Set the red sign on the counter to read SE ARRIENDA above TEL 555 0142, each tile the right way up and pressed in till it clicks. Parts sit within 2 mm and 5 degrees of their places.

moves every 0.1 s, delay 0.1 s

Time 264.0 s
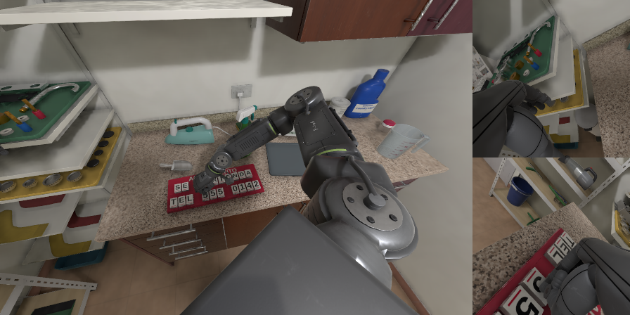C548 R467646333499600500408499462000t518537568i515536603m505537562r492533556l481533550e547558347 L387558296500600500567500426081t513510603i518411604m503410605r489410602l476412586e392514204 E459548

Ri499505502
hold
Ri499506502
R505512500i499507502
R505514500
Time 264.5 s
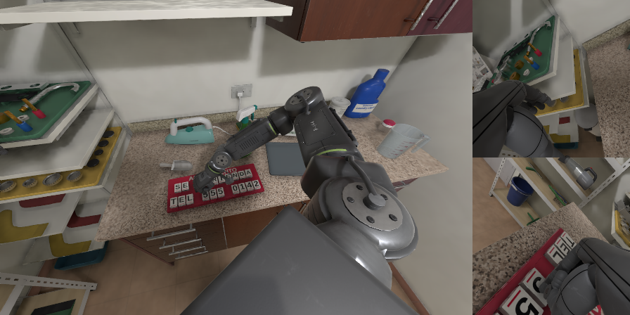C548 R467646333499600500408499462000t518536568i515536603m505537562r492533556l481533550e547558347 L387558296500600500567500426081t513510603i518411604m503410605r489410602l476412586e392514204 E459548

R504517500i499507503e499512499
hold
R505517500i498509503
Ri498512504
Ri497515505
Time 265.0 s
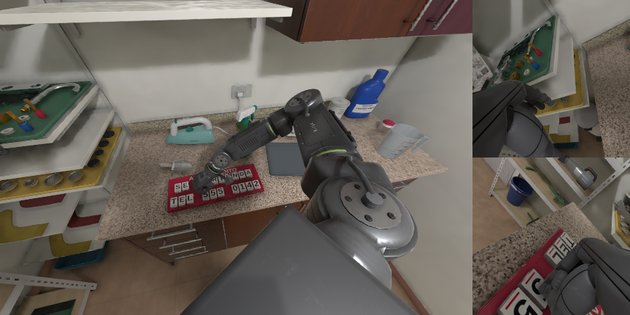C547 R466646334499600500408499462000t518537568i516533602m505537562r492533556l481533550e548560348 L387558297500600500567500426081t513510603i518411604m503410605r489410602l476412586e392514205 E459548

hold
Ri497517505
R507509500i497517505
R507496500i497517505
R510488503
